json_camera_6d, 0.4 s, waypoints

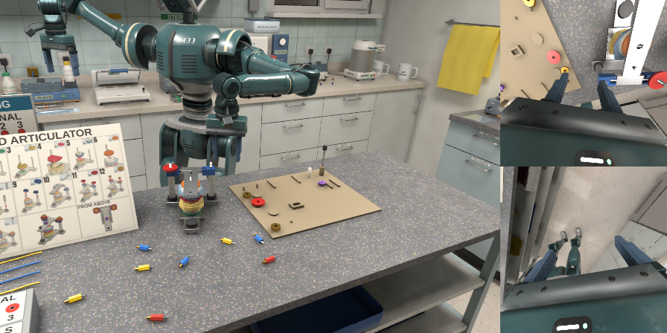R -657 -338 1271, -3 90 43, -92 -20 35, 110. L -68 -30 1063, -2 90 43, -99 -8 11, 55. Base. Camera 600, 3 -90 -43
{"right": {"position": [-0.657, -0.338, 1.271], "rotation": [-0.401, 0.380, -0.834, -0.916, -0.196, 0.351], "gripper": 0.110}, "left": {"position": [-0.068, -0.030, 1.063], "rotation": [-0.139, 0.426, -0.894, -0.990, -0.082, 0.115], "gripper": 0.055}, "base": [0.000, 0.000, 0.000]}

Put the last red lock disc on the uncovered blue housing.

{"right": {"position": [-0.657, -0.338, 1.271], "rotation": [-0.400, 0.380, -0.834, -0.916, -0.197, 0.350], "gripper": 0.110}, "left": {"position": [0.022, 0.050, 1.101], "rotation": [-0.217, 0.420, -0.881, -0.976, -0.111, 0.188], "gripper": 0.055}, "base": [0.000, 0.000, 0.000]}
